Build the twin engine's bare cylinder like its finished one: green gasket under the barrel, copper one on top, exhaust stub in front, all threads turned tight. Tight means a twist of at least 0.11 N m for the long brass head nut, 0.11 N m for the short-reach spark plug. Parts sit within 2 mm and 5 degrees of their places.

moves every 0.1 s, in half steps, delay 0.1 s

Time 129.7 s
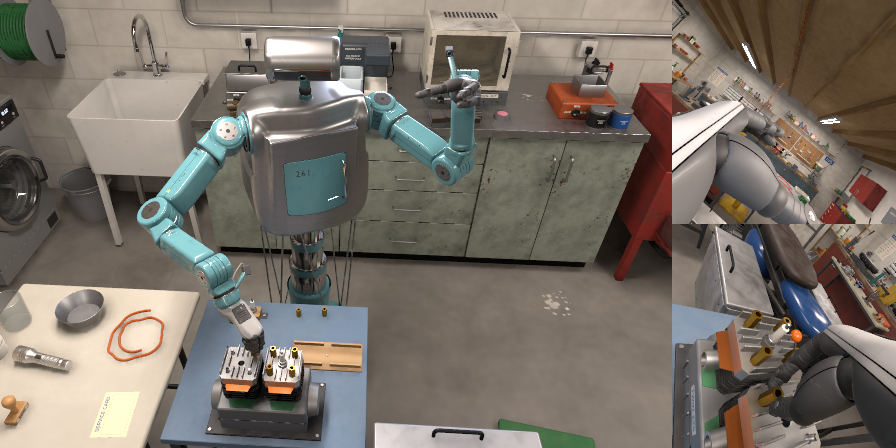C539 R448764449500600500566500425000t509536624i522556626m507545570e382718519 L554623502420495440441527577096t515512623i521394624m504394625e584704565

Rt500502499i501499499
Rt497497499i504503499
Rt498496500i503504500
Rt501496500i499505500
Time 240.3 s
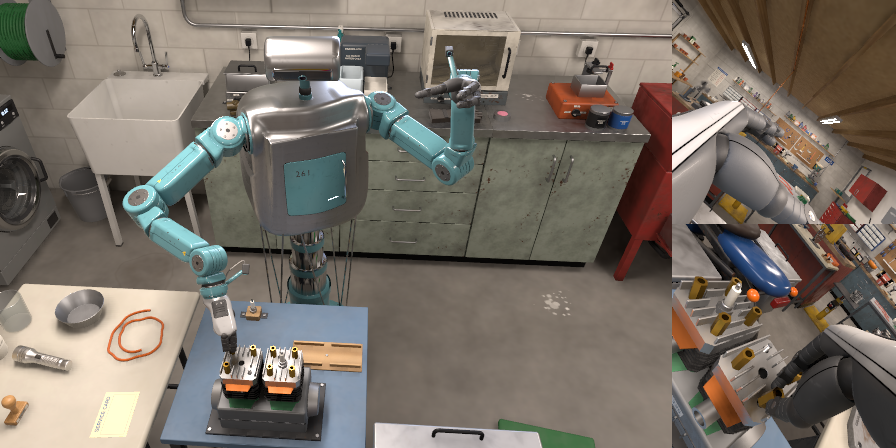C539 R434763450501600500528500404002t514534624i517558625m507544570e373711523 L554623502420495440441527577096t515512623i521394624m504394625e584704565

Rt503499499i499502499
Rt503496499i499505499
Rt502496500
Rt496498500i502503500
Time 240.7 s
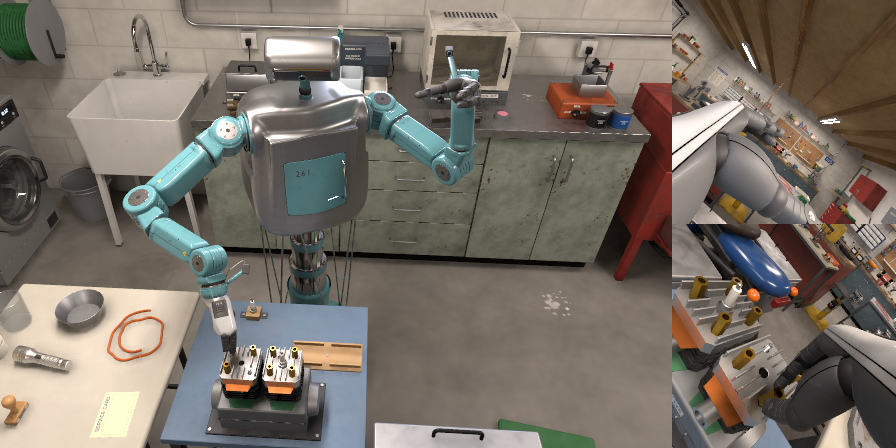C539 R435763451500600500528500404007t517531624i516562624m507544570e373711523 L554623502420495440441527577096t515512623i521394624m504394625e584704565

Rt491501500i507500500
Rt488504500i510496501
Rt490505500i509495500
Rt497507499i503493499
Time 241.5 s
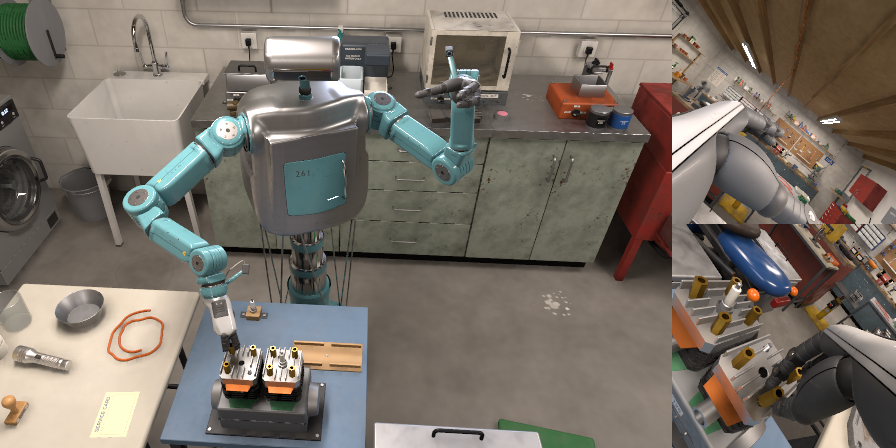C539 R434763451500600500528500404000t506538624i524554625m507544570e373711523 L554623502420495440441527577096t515512623i521394624m504394625e584704565

Rt510507498
Ri497492496
Rt510510497i497492496
Ri497491496
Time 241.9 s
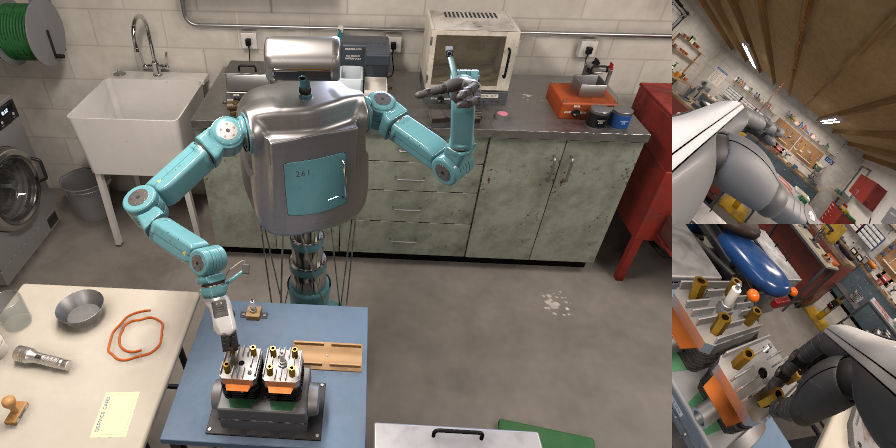C539 R434763450500600500528500404000t510536624i521556625m507544570e373711523 L554623502420495440441527577096t515512623i521394624m504394625e584704565

Rt509511496i497490496
hold
Rt508512495
Rt504500499i499501500
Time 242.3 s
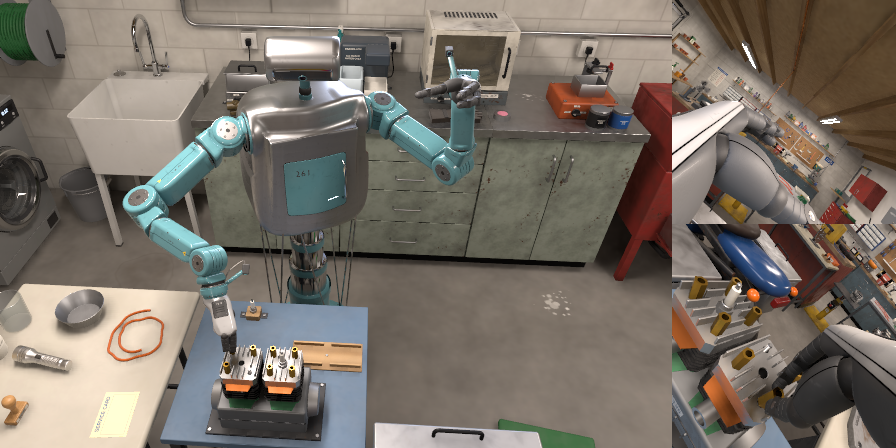C539 R434763450500600500528500404002t514534624i517558625m507544570e373711523 L554623502420495440441527577096t515512623i521394624m504394625e584704565

Rt503498500i499504500
Rt502496500i499505500
Rt498497500i501503500
Rt493499500i506501500
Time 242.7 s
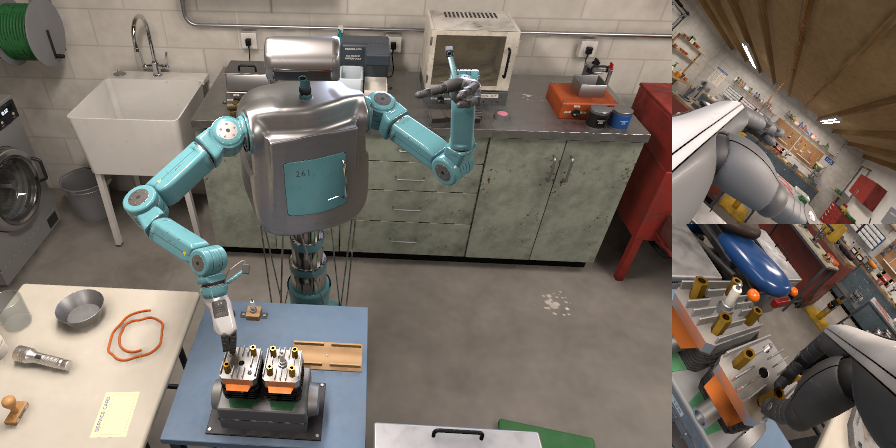C539 R435763451500600500528500404008t517531624i516562625m507544570e373711523 L554623502420495440441527577096t515512623i521394624m504394625e584704565

Rt489503500i510497500
Rt489506500i510495500
Rt494507499i505494499
Rt501508499i499492498
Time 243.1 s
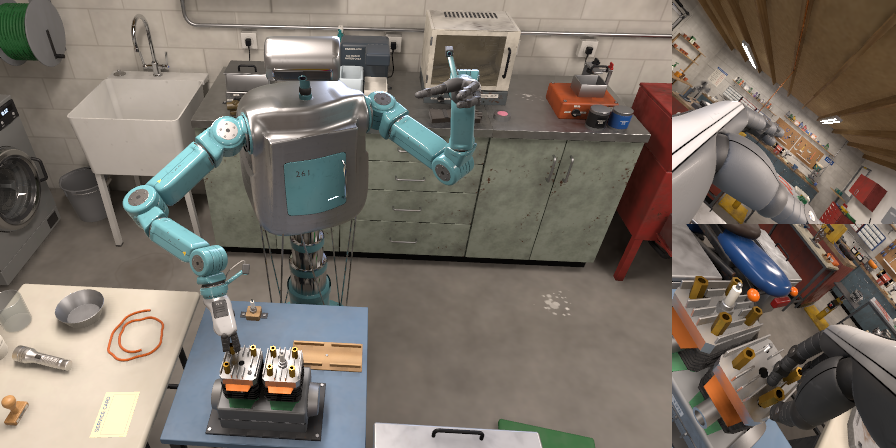C539 R435763451500600500528500404001t504535624i527558625m507544570e373711523 L554623502420495440441527577096t515512623i521394624m504394625e584704565

Rt507510498i495489497
Rt509511498i495489497
Rt510507499i496493498
hold
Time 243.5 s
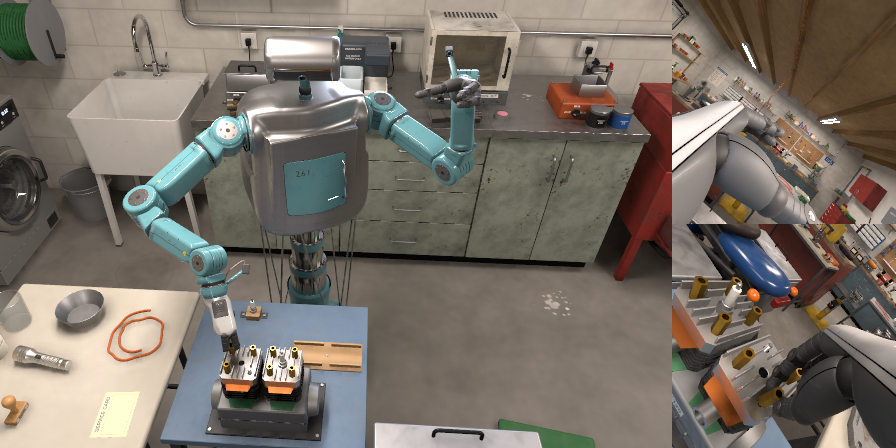C539 R435763451500600500528500404000t506538624i524554625m507544570e373711523 L554623502420495440441527577096t515512623i521394624m504394625e584704565

Rt510508498i497493497
Rt510509497i497492496
Ri496492496
Rt509511496i496491496
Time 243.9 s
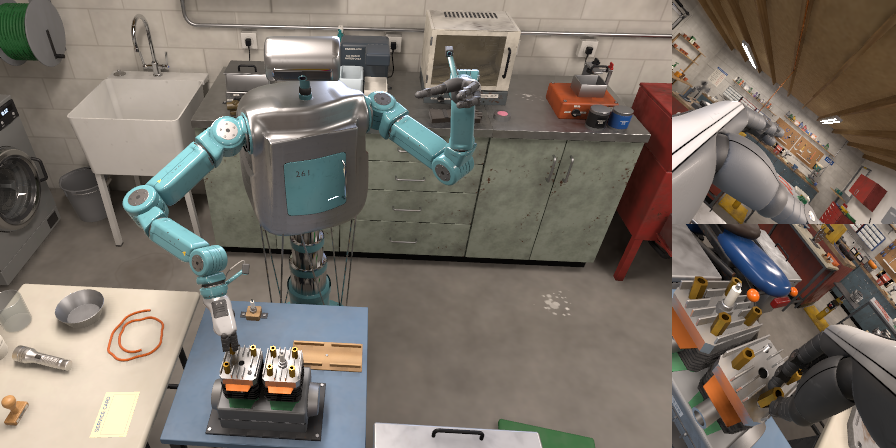C539 R434763450500600500528500404000t510536624i521557625m507544570e373711523 L554623502420495440441527577096t515512623i521394624m504394625e584704565

Rt509512496
hold
hold
Rt503499500i499502500
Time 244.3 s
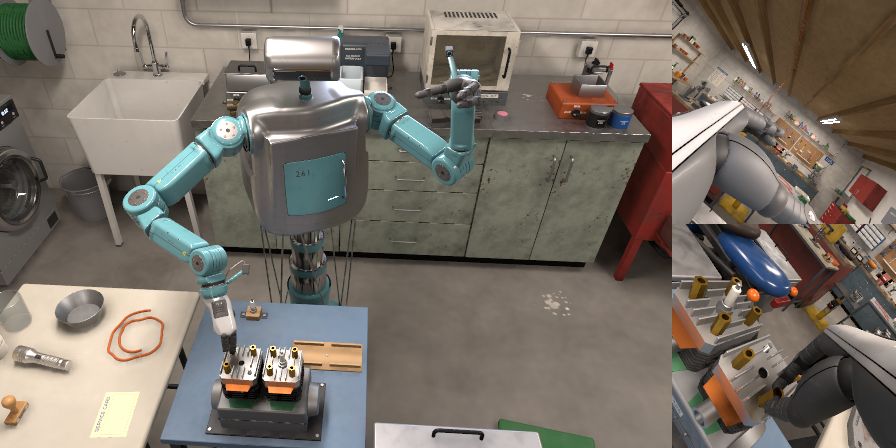C539 R434763450500600500528500404002t514535624i517558625m507544570e373711523 L554623502420495440441527577096t515512623i521394624m504394625e584704565

Rt503496500i499505500
Rt501496499
Rt496498499i504502499
Rt490501500i508499500
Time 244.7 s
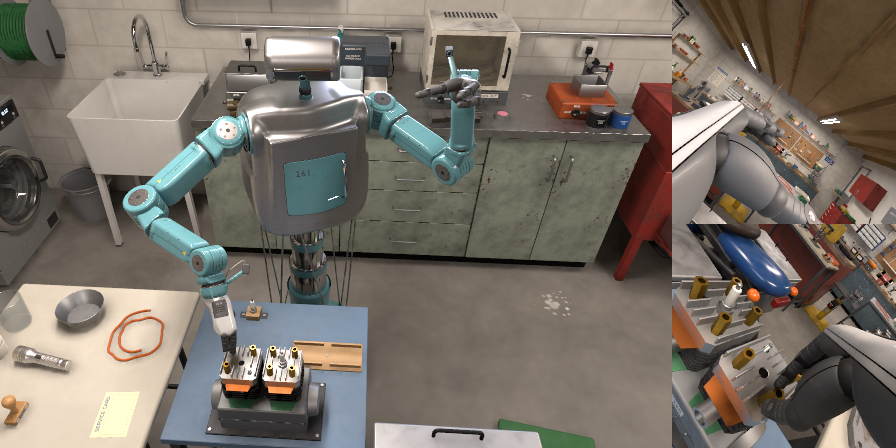C539 R435763451500600500528500404008t515531624i517562625m507544570e373711523 L554623502420495440441527577096t515512623i521394624m504394625e584704565

Rt488504500i510496500
Rt492506500i508494500
Rt499508499i502493499
Rt506510499i497490498
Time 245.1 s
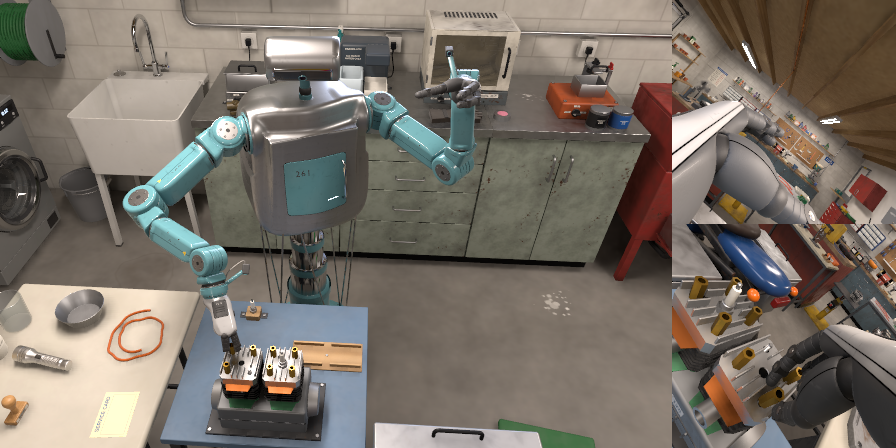C539 R435763451500600500528500404000t504536624i527556625m507544570e373711523 L554623502420495440441527577096t515512623i521394624m504394625e584704565

Rt509511498i494489497
Rt510507499i496493498
Ri496493497
Rt510508498i497493497
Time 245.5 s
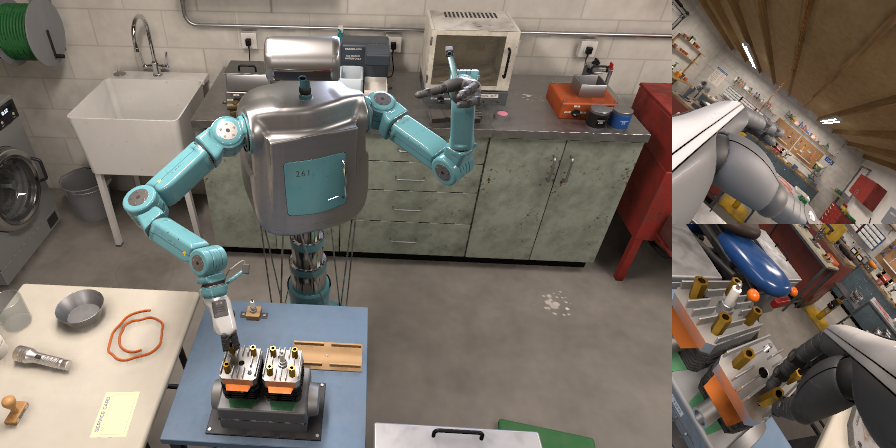C539 R434763451500600500528500404000t507537624i524555625m507544570e373711523 L554623502420495440441527577096t515512623i521394624m504394625e584704565

Ri496492496
Rt509510497
R500502500t509510496i496491496
Rt509511496
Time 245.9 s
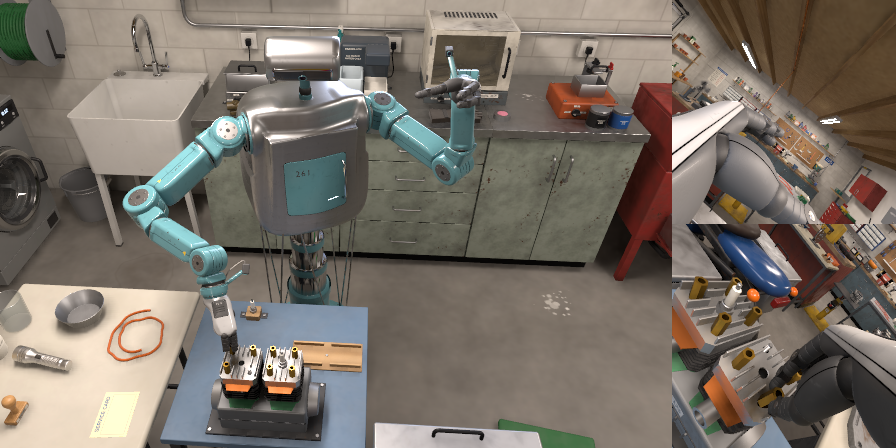C539 R435763450501600500528500404000t511535625i519557625m507544570e373711523 L554623502420495440441527577096t515512623i521394624m504394625e584704565

hold
Rt507513496
Rt503500499i499501500
Rt503497499i499504500
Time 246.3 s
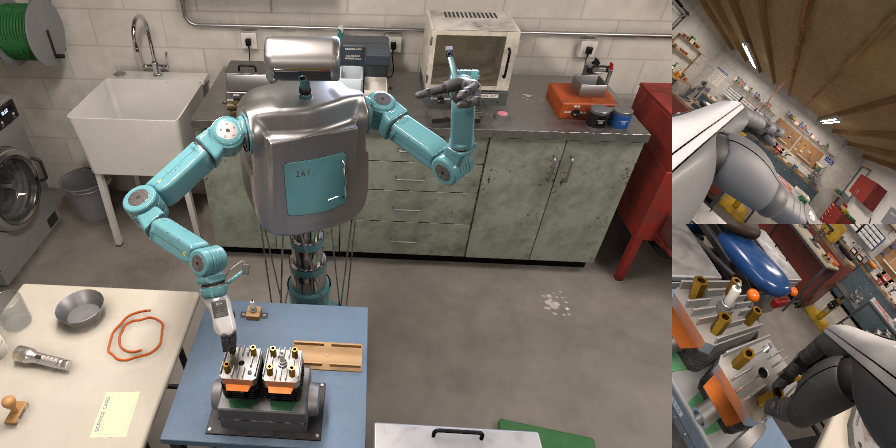C539 R434763450500600500528500404003t515534624i517559625m507544570e373711523 L554623502420495440441527577096t515512623i521394624m504394625e584704565

Rt502496500i499505500
Rt498497500i502503500
Rt492500500i506500500
Rt488503500i510496500
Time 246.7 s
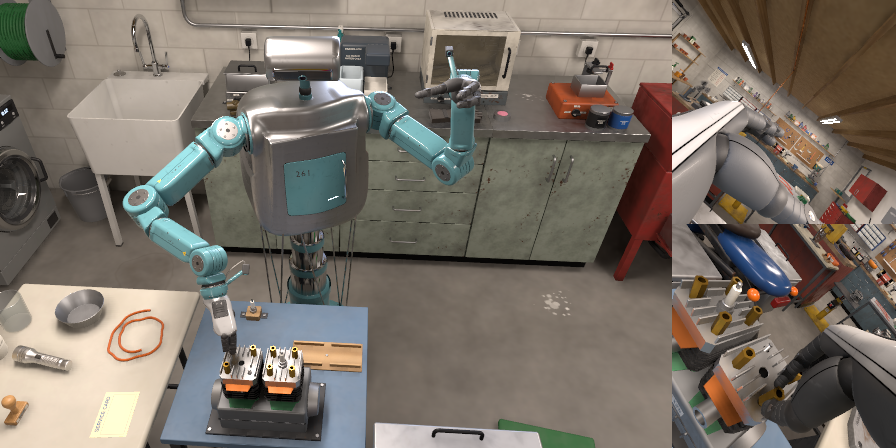C539 R434763451500600500528500404008t513531624i519563625m507544570e373712523 L554623502420495440441527577096t515512623i521394624m504394625e584704565

Rt489506500i509495500
Rt495507500i504494499
Rt503509499i498492498
Rt509511498i495489497
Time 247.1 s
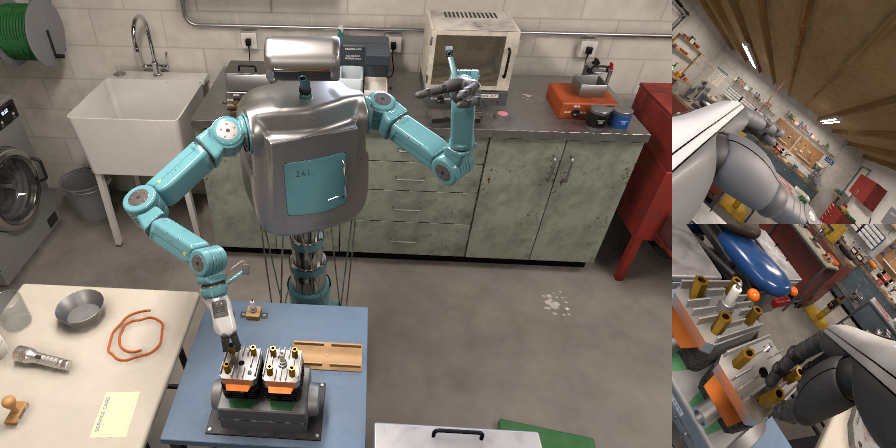C539 R434763451500600500528500404000t504538624i526555624m507544570e373711523 L554623502420495440441527577096t515512623i521394624m504394625e584704565

Rt511507499
hold
Ri497493497
Rt509508497i496492496
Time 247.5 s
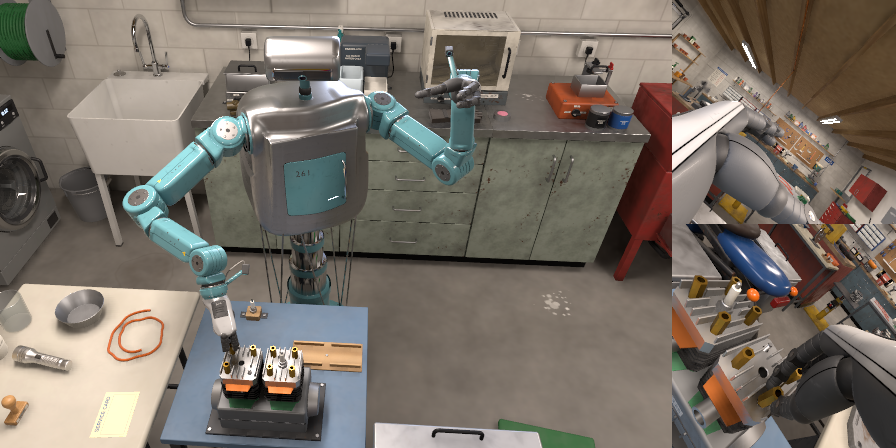C539 R434763450500600500528500404000t508537625i524555625m507544570e373711523 L554623502420495440441527577096t515512623i521394624m504394625e584704565

Rt510509497i496492496
Rt510510496i496491496
hold
Rt509512496i498490496
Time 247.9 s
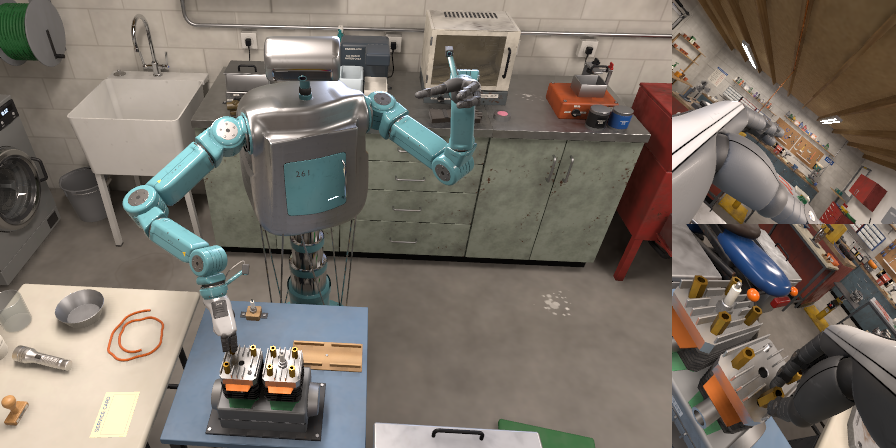C539 R434763450500600500528500404001t512535624i519557625m507544570e373711523 L554623502420495440441527577096t515512623i521394624m504394625e584704565

Ri499489496
Rt504500500i498501500
Rt503498499i499503500
Rt502496499i499504500
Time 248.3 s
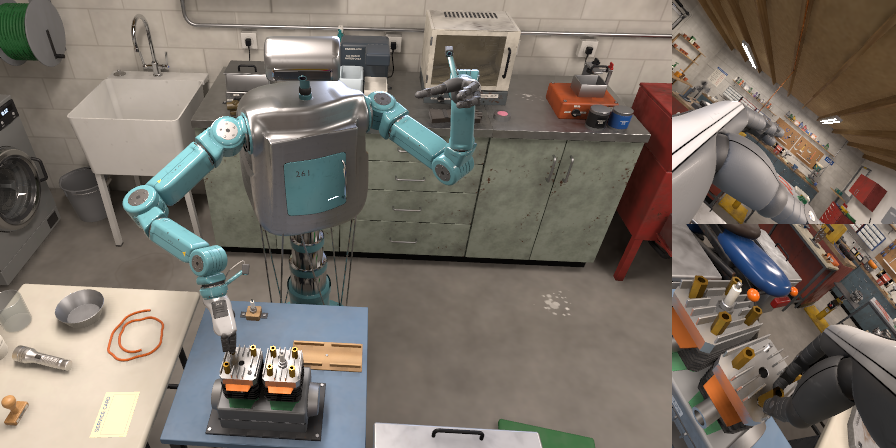C539 R434763451501600500528500404004t516533624i516560625m507544570e373711523 L554623502420495440441527577096t515512623i521394624m504394625e584704565

Rt499497499i500503499
Rt494499500i505501500
Rt489502500i509498500
Rt488505500i510496500
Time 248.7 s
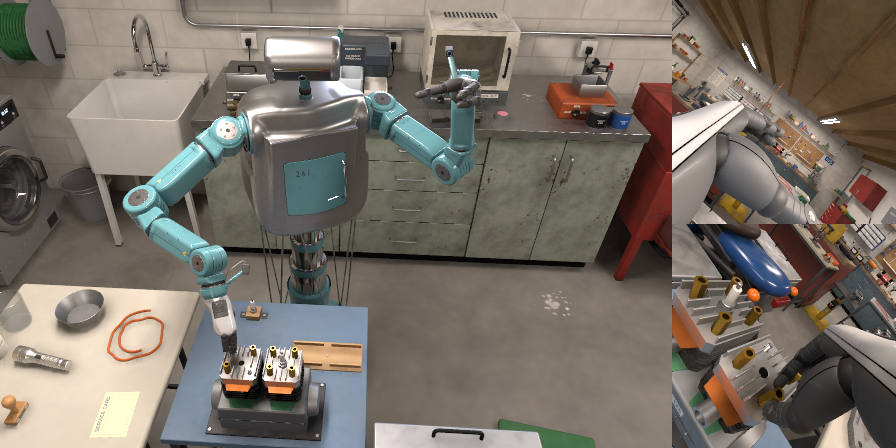C539 R434763451500600500528500404007t510531624i521562625m507544570e373712523 L554623502420495440441527577096t515512623i521394624m504394625e584704565

Rt493506500i506494500
Rt501508500i501493499
Rt507510499i496490498
Rt509511498i495489496
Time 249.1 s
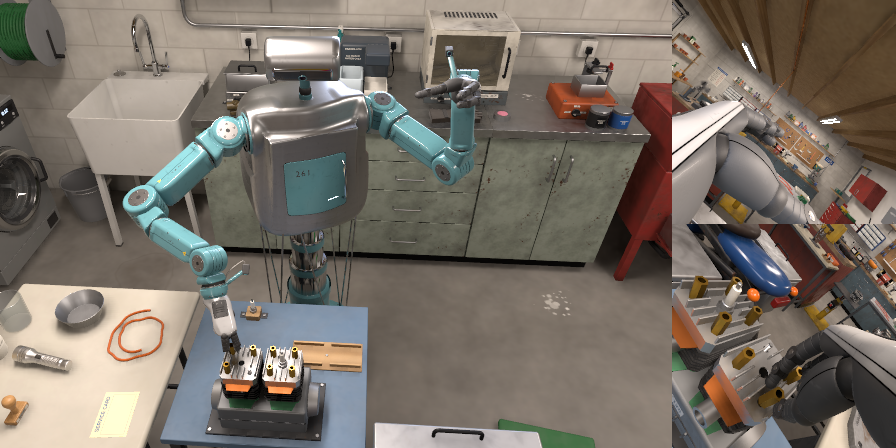C539 R434763451500600500528500404000t506538624i526554625m507544570e373711523 L554623502420495440441527577096t515512623i521394624m504394625e584704565

Rt510507499i496493498
Ri497493497
Rt510508498i497493497
Rt509509497i496492496
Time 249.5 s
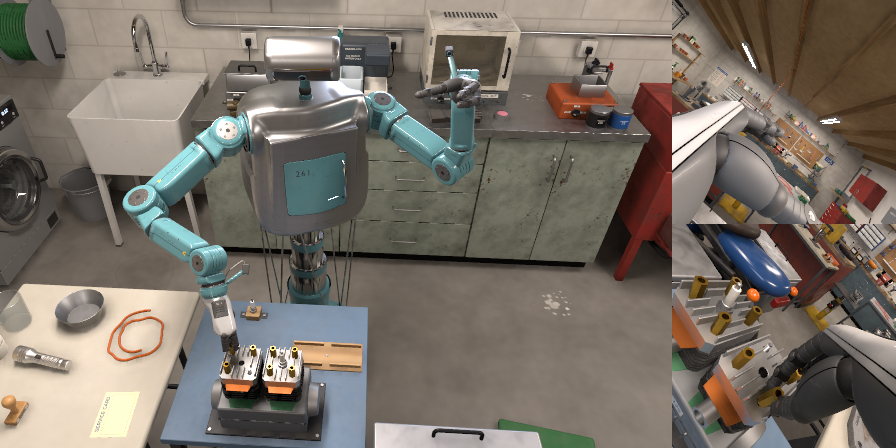C539 R434763451500600500528500404000t508537625i523555625m507544570e373711523 L554623502420495440441527577096t515512623i521394624m504394625e584704565

Rt510509496
Rt509510496i496491496
Rt509511496
Rt508512496
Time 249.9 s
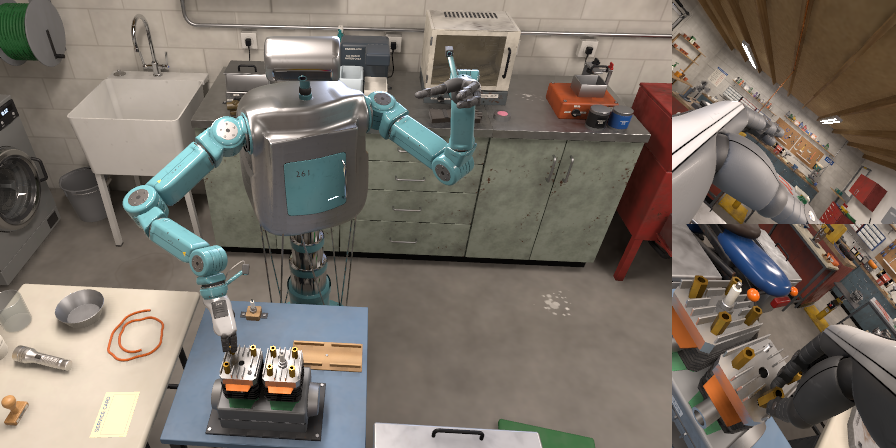C539 R434763450500600500528500404002t513535624i517558625m507544570e373711523 L554623502420495440441527577096t515512623i521394624m504394625e584704565

Ri500489496
Rt503499500i499501500
Rt502496500i499504500
Ri499504500
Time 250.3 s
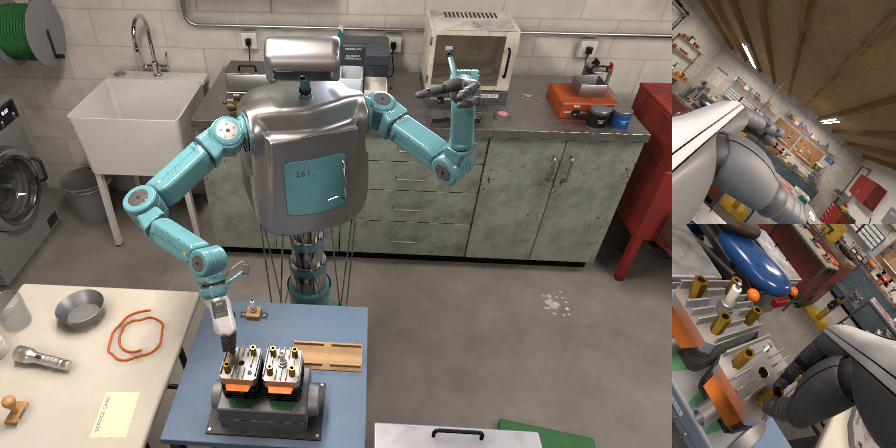C539 R434763451501600500528500404005t517532624i516560625m507544570e373711523 L554623502420495440441527577096t515512623i521394624m504394625e584704565

Rt496498499i503503499
Rt491501500i508500500
Rt488504500i511497500
Rt490505500i509495500
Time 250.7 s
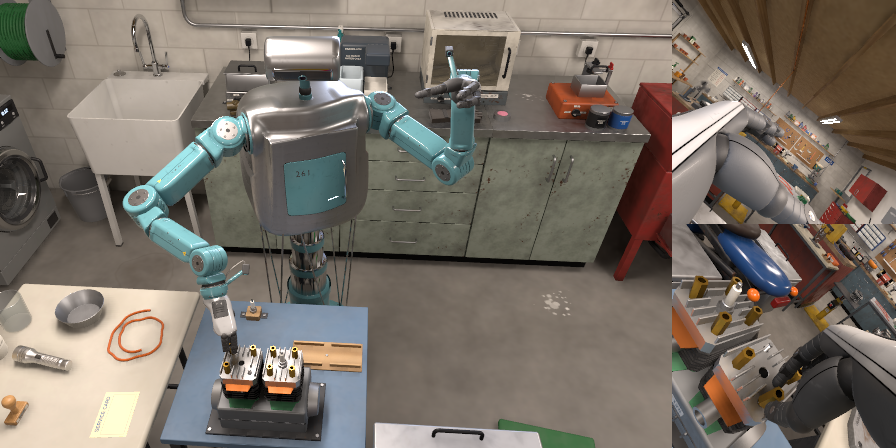C539 R434763451500600500528500404006t508532624i524561625m507544570e373711523 L554623502420495440441527577096t515512623i521394624m504394625e584704565

Rt497507499i503493499
Rt504509499i497490498
Rt509511498i494488497
Rt510507499i495492498
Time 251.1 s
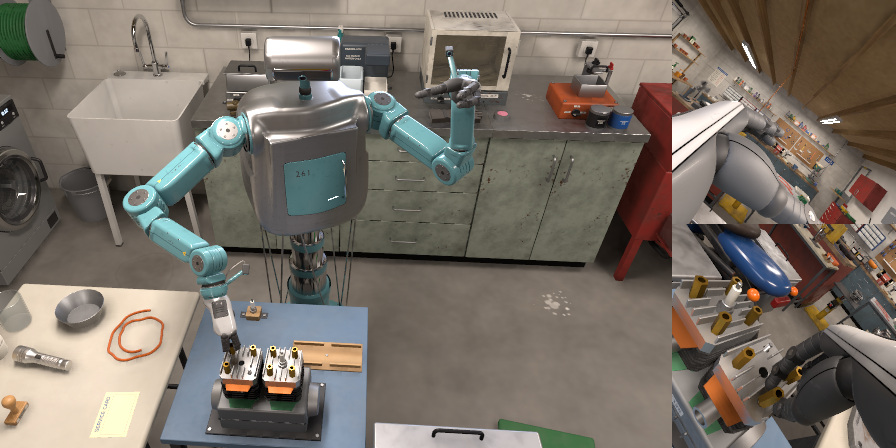C539 R434763451500600500528500404000t506538624i525554625m507544570e373711523 L554623502420495440441527577096t515512623i521394624m504394625e584704565

Rt510507499i497493498
Ri497493497
R500502500t509509497
Rt509509497i496492496
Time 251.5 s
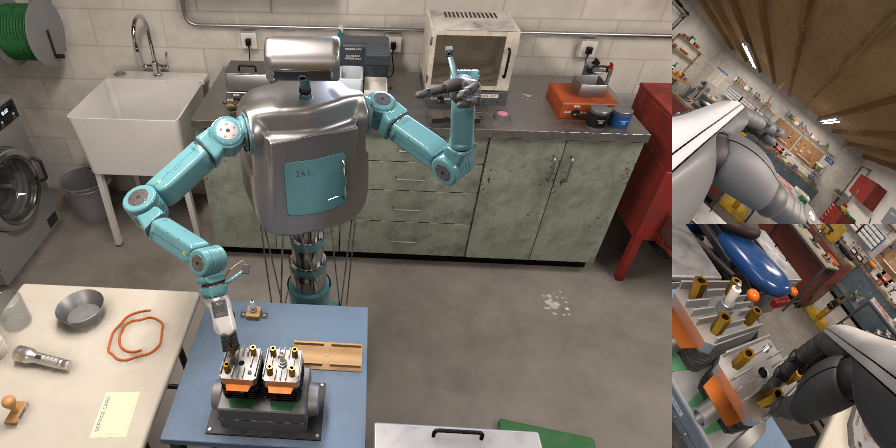C539 R434763450501600500528500404000t508536625i523556625m507544570e373711523 L554623502420495440441527577096t515512623i521394624m504394625e584704565

Rt510510496i496491496
hold
Rt509512496i498490496
hold
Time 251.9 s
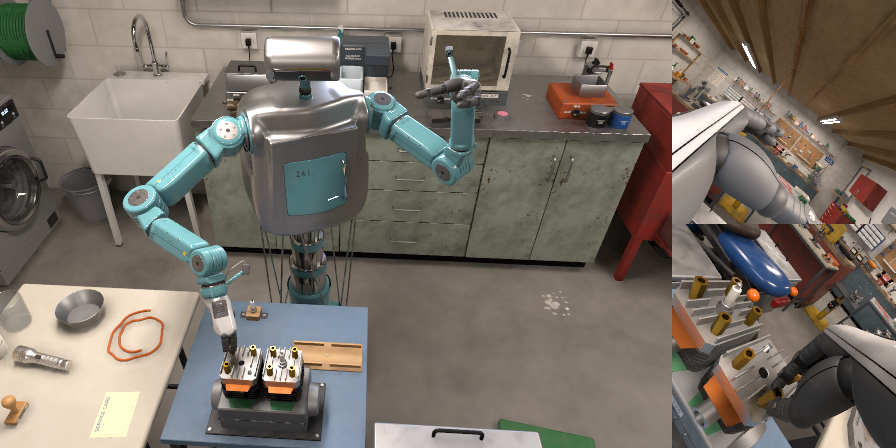C539 R434763450501600500528500404002t513534624i517558625m507544570e373712523 L554623502420495440441527577096t515512623i521394624m504394625e584704565

Rt503500500i498501500
Rt502498500i499503500
Rt502496499i499504499
Rt499497499i501503499
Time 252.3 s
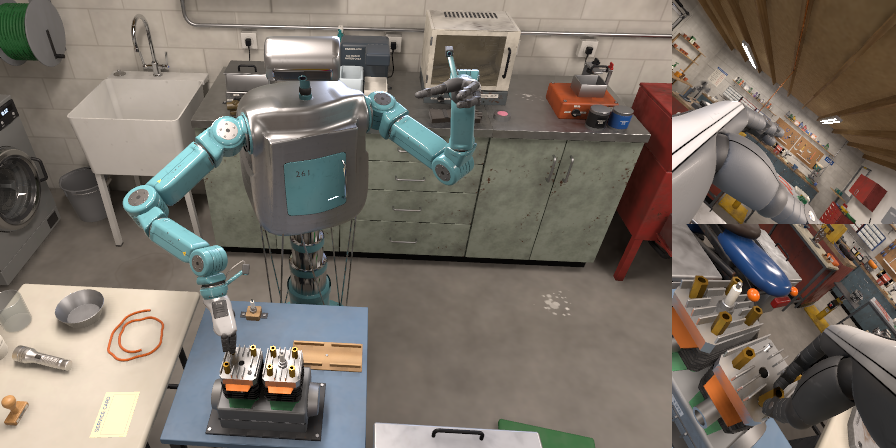C539 R434764451500600500528500404006t516532624i515561625m507544570e373712523 L554623502420495440441527577096t515512623i521394624m504394625e584704565

Rt494499500i506501500
Rt489503500i510498500
Rt488505500i510495500
Rt494507500i506494500
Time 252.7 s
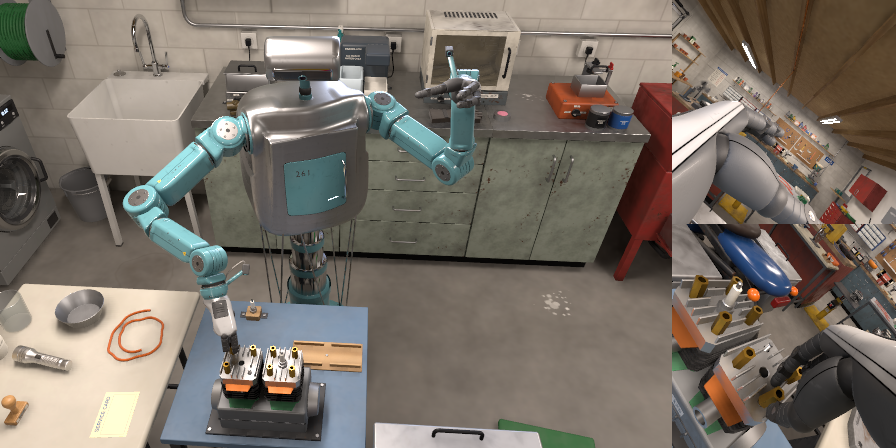C539 R434764451500600500528500404004t506533624i525560625m507544570e373712523 L554623502420495440441527577096t515512623i521394624m504394625e584704565

Rt502508499i500492499
Rt508511498i495489497
Rt509511498i494489497
Rt510507499i496493498
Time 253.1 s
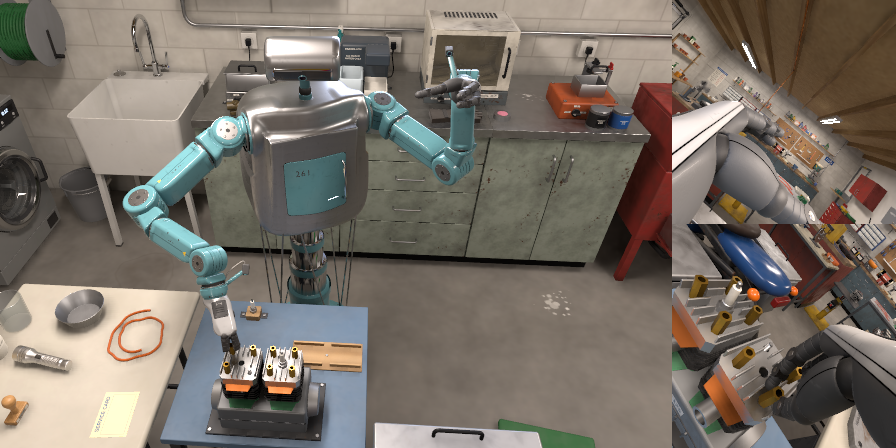C539 R434764451501600500528500404000t506539624i524554625m507544570e373712523 L554623502420495440441527577096t515512623i521394624m504394625e584704565

Ri497493497
Rt510508498i497493497
Rt510509497i496492496
Rt510510496
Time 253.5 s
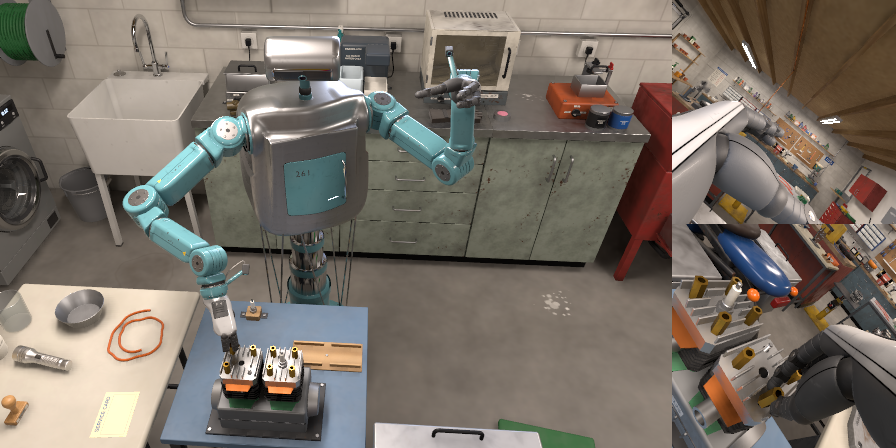C539 R434763450501600500528500404000t509536624i522556625m507544570e373712523 L554623502420495440441527577096t515512623i521394624m504394625e584704565

Ri497491496
Rt509512496i498490496
hold
hold
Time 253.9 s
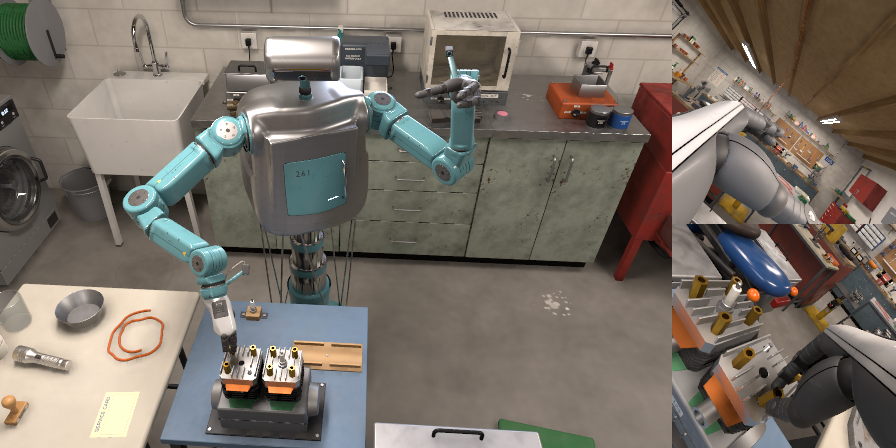C539 R434764450500600500528500404002t514535624i517558625m507544570e373712523 L554623502420495440441527577096t515512623i521394624m504394625e584704565

Rt503499499i498502499
Rt503496499i498505499
Rt501496500i499504500
Rt496498500i504502500
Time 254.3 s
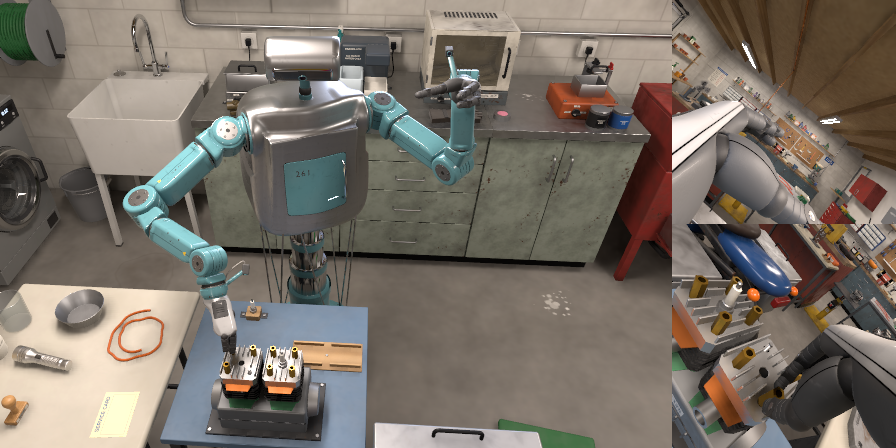C539 R434764451500600500528500404007t516531624i516562625m507544570e373712523 L554623502420495440441527577096t515512623i521394624m504394625e584704565

Rt490501500i508499500
Rt488505500i510496500
Rt492506500i508495500
Rt499508499i502493499
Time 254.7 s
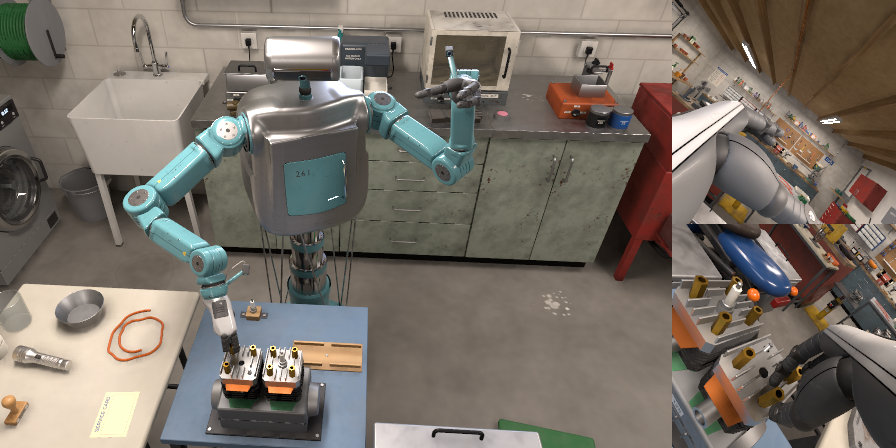C539 R434764451500600500528500404003t504534624i526559625m507544570e373712523 L554623502420495440441527577096t515512623i521394624m504394625e584704565

Rt506510499i497490498
Rt509511498i495488497
Rt510507499i496493498
hold
